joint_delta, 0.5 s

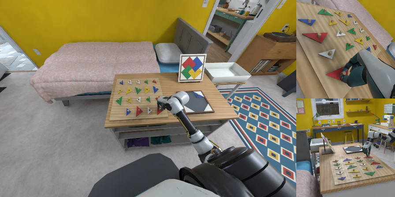R joints 2 28 118 33 -75 4, 448 -297 33, -1 7 -100, 98 20 0, 1, tips 15 35 125, 16 59 126, 6 43 74, -10 40 66, -22 39 59. Torso joints 300. Base. Camera 99 -36 636, 59 -27 -76, -39 -92 2

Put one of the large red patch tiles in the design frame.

R508551524532486546499t500503500i501497499m500500498r500500498l501500499 B500500500
